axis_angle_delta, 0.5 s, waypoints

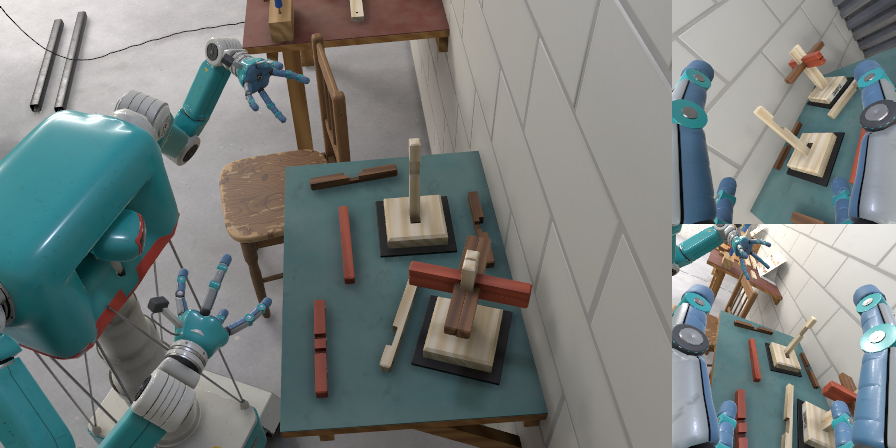R 430 -85 370, -10 99 -7, 97 8 -22, 126, tips 0 -73 123, 72 0 123, 0 72 123, -72 0 123. L 259 474 320, 90 -43 -7, -42 -90 6, 126, tips 0 73 123, 73 0 123, 0 -73 123, -73 0 123. Base. Camera 920 -613 1252, -31 60 -74, 92 38 -8

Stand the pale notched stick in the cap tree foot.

base: 1.1 -0.1 2.0
